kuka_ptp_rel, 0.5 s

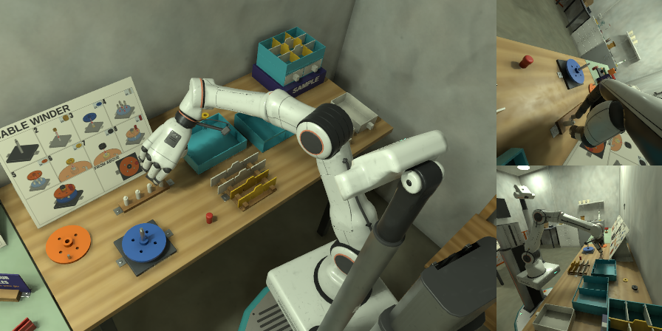R joints -20 25 90 25 82 -158, 562 358 843, 23 26 -94, -63 78 6, 8, tips 21 45 177, 22 87 178, 9 62 106, -14 57 94, -30 55 85. Torso joints 334. Base. Camera -264 582 1913, 54 -35 -77, -47 -88 7

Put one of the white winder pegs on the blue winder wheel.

PTP_REL {A1 0.03, A2 1.08, A3 1.20, A4 1.36, A5 -1.87, A6 -1.18}
GRIP(8.2)
